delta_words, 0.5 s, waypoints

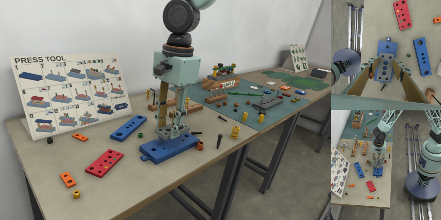R 46 349 623, 0 100 -1, -67 1 75, 55. Base. Camera 1292, 4 42 91, 99 -10 0

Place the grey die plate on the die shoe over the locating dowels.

R down 11 tipaway 0 close 10 B500500500
